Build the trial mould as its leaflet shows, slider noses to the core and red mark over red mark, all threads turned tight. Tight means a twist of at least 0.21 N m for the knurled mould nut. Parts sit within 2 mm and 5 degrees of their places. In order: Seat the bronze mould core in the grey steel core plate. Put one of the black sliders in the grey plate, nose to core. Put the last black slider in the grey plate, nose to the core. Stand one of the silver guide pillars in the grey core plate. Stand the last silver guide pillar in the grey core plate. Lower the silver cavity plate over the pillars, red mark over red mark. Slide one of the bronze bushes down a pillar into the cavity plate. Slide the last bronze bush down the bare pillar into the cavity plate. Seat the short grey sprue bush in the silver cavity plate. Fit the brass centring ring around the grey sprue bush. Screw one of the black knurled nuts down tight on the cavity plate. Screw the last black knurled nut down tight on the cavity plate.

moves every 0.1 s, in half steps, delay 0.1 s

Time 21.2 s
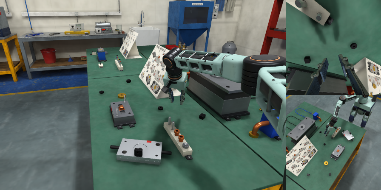C526 R546612467521589541411500545037e572541362

R615520493496534501500
R602522496496528501500
R587522496497518500500
R561524497
R537524500500502500500
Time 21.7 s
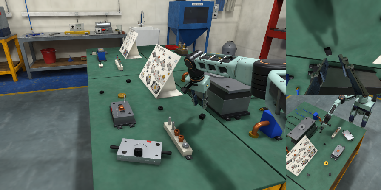C526 R574618465529590532425501566037e578543360

R518520500
hold
hold
hold
R500500500
R500504500
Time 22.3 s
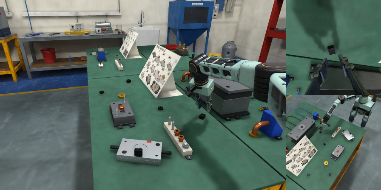C526 R577621465529590532425501567037e580544359

R500510500e502512496
R501520502502500499500
R503536500
R500544500502498499500
R500536500502498499500
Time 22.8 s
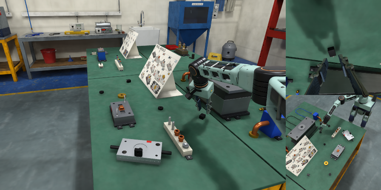C526 R578625465530590532425501567037e579548359

R503520500
R500510500
hold
R500500500
hold
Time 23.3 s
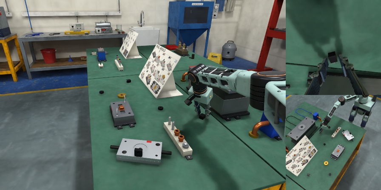C526 R578631465530589533425501566037e578550359

hold
R500500500500500500463
hold
hold
hold
hold
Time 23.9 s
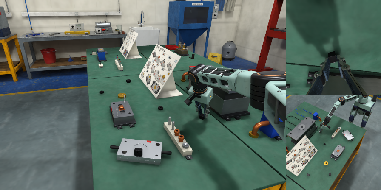C526 R578631465530589533425501566023e579550359

hold
hold
R500492500
R497482500
R483470499
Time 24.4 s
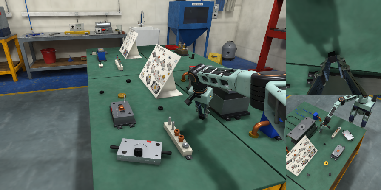C526 R578631465530589533425501566022e579550359

R462462499500498500500e497484503
R436460500500490500500e491484508
R412464499500480500500e487482509
R394472497500470500500e487484506
R381476497500464500500e483486504
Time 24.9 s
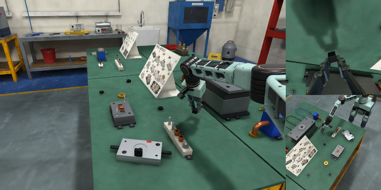C526 R565621465528589535420501560022e578545360

R375482497500460500500e478492506
R375488497500458500500e474496507
R378490497500460500500e467498510
R380492499500460500500e460498508
R378494497500460500500e455502510
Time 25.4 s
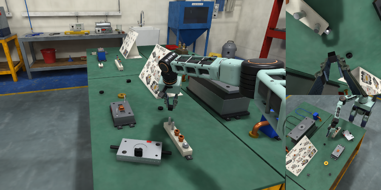C526 R531617465514589543404502527022e570543362

R378494497501460502500e451502508
R377500496501460502500e444510509
R377496496501458502500e437504510
R381502494500464500500e433510502
R390498498501470502500
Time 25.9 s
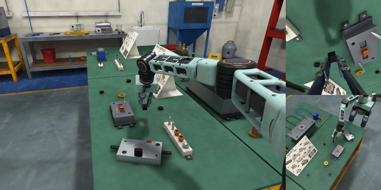C526 R498616464496590544401501489022e555544365

R405500498501480502500
R424504497500490500500
R449506496
R472508498
R490508501
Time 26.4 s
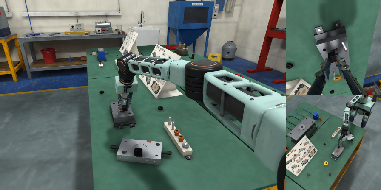C526 R474617463489590543404501473022e536545364

R497504500501500502500
R500500500
hold
hold
hold
